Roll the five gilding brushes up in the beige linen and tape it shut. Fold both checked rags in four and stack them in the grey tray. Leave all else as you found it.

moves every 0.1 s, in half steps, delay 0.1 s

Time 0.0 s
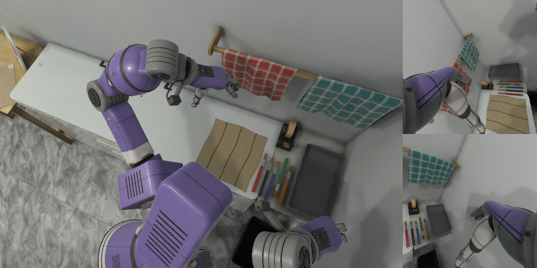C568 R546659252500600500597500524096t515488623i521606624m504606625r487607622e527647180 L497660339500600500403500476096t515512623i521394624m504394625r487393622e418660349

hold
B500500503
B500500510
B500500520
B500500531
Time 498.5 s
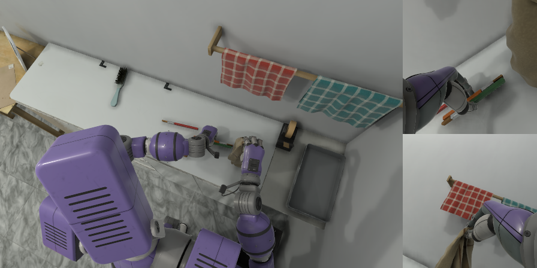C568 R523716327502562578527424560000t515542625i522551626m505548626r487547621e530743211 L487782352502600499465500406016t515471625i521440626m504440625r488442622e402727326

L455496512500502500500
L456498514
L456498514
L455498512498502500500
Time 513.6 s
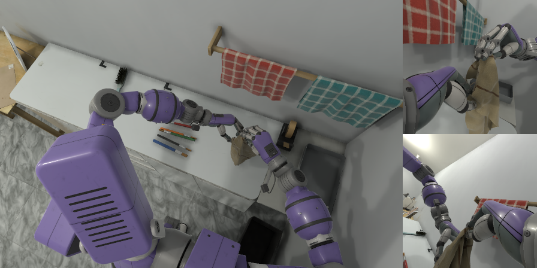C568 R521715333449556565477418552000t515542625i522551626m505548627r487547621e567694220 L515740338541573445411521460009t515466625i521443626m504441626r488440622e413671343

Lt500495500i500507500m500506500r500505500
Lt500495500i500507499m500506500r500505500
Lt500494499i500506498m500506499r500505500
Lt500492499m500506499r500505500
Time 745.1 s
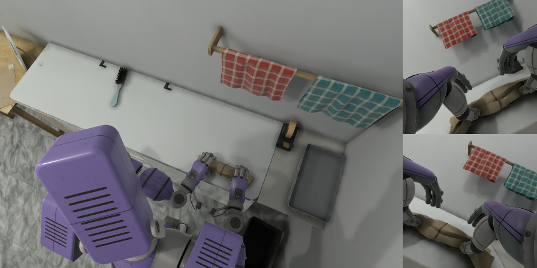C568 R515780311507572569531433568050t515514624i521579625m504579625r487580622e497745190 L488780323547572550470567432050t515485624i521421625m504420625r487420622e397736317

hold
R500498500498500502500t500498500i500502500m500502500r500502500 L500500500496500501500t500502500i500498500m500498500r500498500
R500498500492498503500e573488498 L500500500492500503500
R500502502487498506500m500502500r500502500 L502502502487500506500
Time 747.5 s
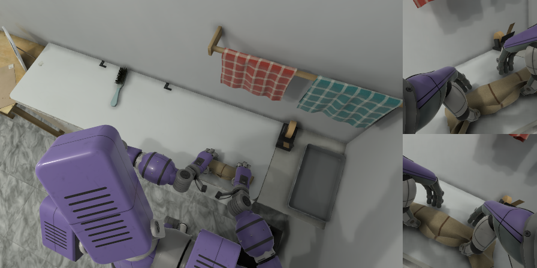C568 R516786313487596527540480589054t515512624i521581625m504581625r487582622e541734208 L489786325528596508460519410054t515487624i521419625m504419625r487418622e396729324

R500502502487498506500 L500504502487500506500
R500502502483500507500 L500504502483500507500e504486513
R500502502485500507500 L500504502487500506500
R500502502489500506500 L500502500490500504500
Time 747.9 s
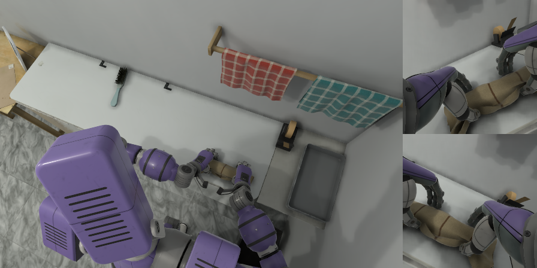C568 R516786313482597516540492591054t515512624i521581625m504581625r487582622e544733213 L489787325524597498460508409054t515487624i521419625m504419625r487418622e397727326

hold
L498500500498500500500
hold
hold
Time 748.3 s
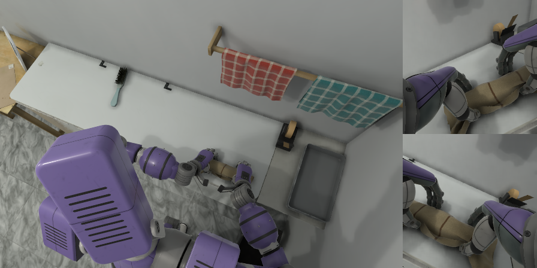C568 R516786313481597514540494591054t515512624i521581625m504581625r487582622e544733214 L489787325524597496460506409054t515487624i521419625m504419625r487418622e397726327

hold
Rt500501500i500499500r500499500 Lt500499500i500501500r500501500
Rt500506500i500495500m500495500r500495500 Lt500494500i500505500m500505500r500505500
hold
R500502498i500495500m500495500r500495500 Li500505500m500505500r500505500
Rt500504500i500495500m500495500r500495500 Lt500496500i500505500m500505500r500505500
R500500500t500504500
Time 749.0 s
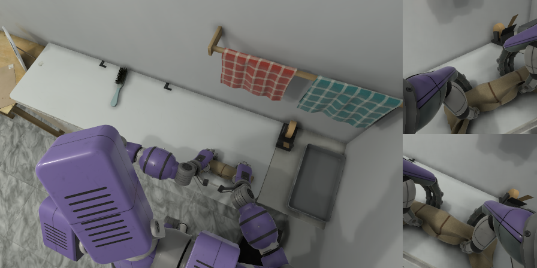C568 R516787313481597514540494591043t515518624i521575625m504576625r487576622e544733214 L489787325524597496460506409043t515482624i521424625m504424625r487424622e397726326

Rt500501500i500499500m500499500r500494500 Lt500499500i500501500m501500500r500505500
Rt500502500i500499500r500494500 Lt500499500m501500500r500505500
Ri500498500m500499500 L500500498t500498500i500501500
R500500498m500499500 Li500501500m500501500
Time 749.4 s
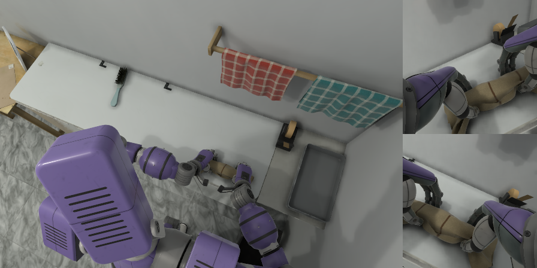C568 R516787313481597514540494591039t515519624i521573626m504574625r487571622e544733214 L489787325524597496460506409040t515481624i521427625m504426625r487428622e397726326

Rt500503500 L500502498
Ri500499500m500499500r500497500
Lr501503499
Ri500498500
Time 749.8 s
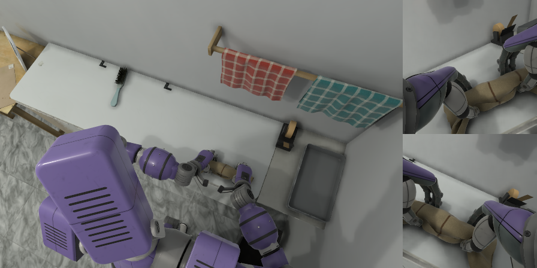C568 R516786312481597514540494591038t515519625i521572626m504573625r487569622e544733213 L489787324524597496460506409039t515481624i521427625m505427625r487429622e397726326

Rm500499500
Rr500497499
hold
hold
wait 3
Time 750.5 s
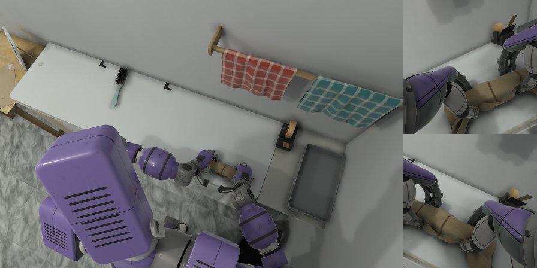C568 R516786312481597514540494591037t515519625i521571626m504572625r487568622e544733213 L489787324523597496460506409040t515482624i521427625m505427625r488429622e397726326

hold
hold
hold
L500500500
hold
hold
hold
Rt500504499m500499500
Ri500498499
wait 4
R500498500496500501500 L500500500496500503500
R500498500492500503500 L500498500493500505500
R502498502489500506500 L498498502489500506500
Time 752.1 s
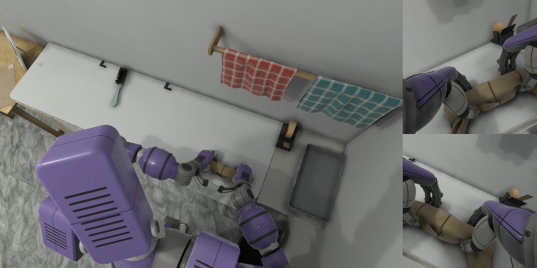C568 R516786312481597512540496592036t516519624i521571625m504571625r487568622e545732215 L489787324522597494459504409040t515482625i521427625m505427625r488429622e397726327

R502498502487502504500 L498496502487500506500
R502496502487502504500 L498496502487500506500
R502496502487500506500 L500496502487500506500
R502496502485500507500 L500496502485500507500e508482513
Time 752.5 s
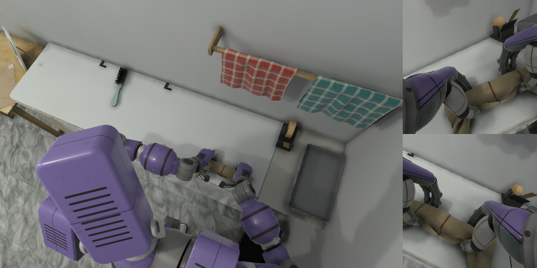C568 R516786312477597504541505591036t516519624i521570625m504571625r487568622e546732218 L489786324518597486459495409040t516482625i521427625m505427625r488429622e398724328

R502496502485500507500 L501494504485500507500
R503496504485500507500 L501496504485500509500
R503496504485500507500e509494527 L501496504485500507500r500501500
R501496504487500506500 L501496506487500506500i500501500
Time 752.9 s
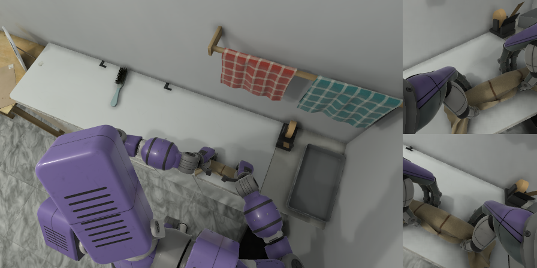C568 R516785312472596492540519590035t516520624i521570625m504571625r487568622e548731224 L489785324512596474460481410040t516482625i521427625m505427625r488429622e400720331

R503496504487500504500 L501496506487500506500t500497500
R503496506485500505500 L503496506485500507500
R503496508485500507500 L503498506485500507500m500501500
R503498506485500507500 L503498506485500507500t500497499
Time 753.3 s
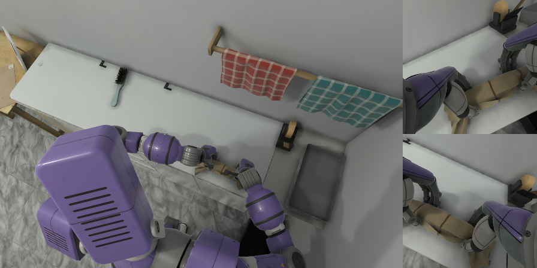C568 R516784313468593483539529587034t516521624i521569625m504571625r487568622e548730228 L489784325508593465461471413039t516481625i521428625m505427625r488429622e401719332

R503498506485500507500 L503496506485500507500
R501498506487500506500 L503496506487500506500i500501500
R501498506487500506500 L503498506487500506500t499497500
R503498506485500507500 L501498506485500507500r500502499
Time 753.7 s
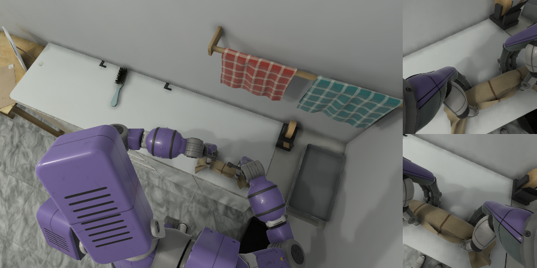C568 R517784314463588472537542583034t516521624i521569625m504571625r487568622e548730235 L490783326503588453463458417037t516480624i521428625m505427625r488429622e404717333

R503496506485500507500 L501498506485500507500
R503498506485500507500 L503498506487500506500
R503498506485500507500 L503498506487500506500m499501500r500501500
R503498506487500504500 L503498506485500507500t500498500i500501500e517490505
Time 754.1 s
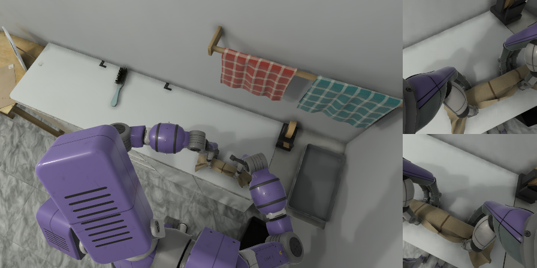C568 R517783315458582462534553577033t516522624i521569625m504571625r487567622e547730241 L490783326499583444465447423035t515478624i521429625m504427625r488430622e407716333

R503500506487500504500 L503498506485500507500m500501500
R501500506485500507500 L503498506487500508500
R501498506485500507500 L501498506487500506500t500498500i500501500m500501500
R503498504489500506500 L501498506489500504500i500501500
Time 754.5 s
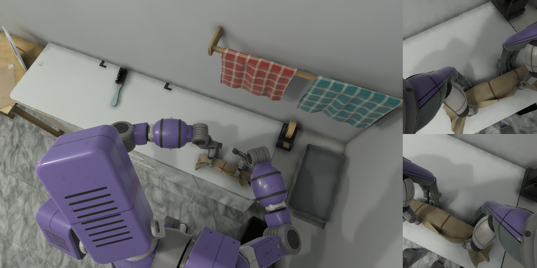C568 R517783315455576453532563571032t516523624i521569625m504571625r487566621e546730247 L490782327495576435468437429033t515477624i521429625m504428625r488430622e411715334

R502498502492500503500 L501500504490500504500i500501500m500501500
R500498502 Lt500499500i500502500m500501500
Li499500500r500503500
L500500500t500498500i500501500r500505500
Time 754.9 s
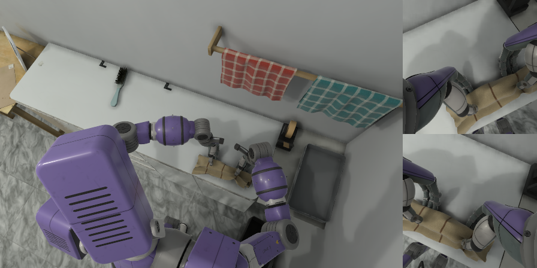C568 R518782316453572450530567568032t516523624i521569625m504571625r487566621e545729249 L490782328493572431469433433031t515476624i521431625m504430625r488430622e412715334

Li500502500m500503500r500501500
Rt499499501i500501501m500499500r500502500 Li500501500m500501500r500503500
Ri500502501r500501500 Li500501500r500499500
Rt500501500i499500500r500499500 Lm500501500r500499500
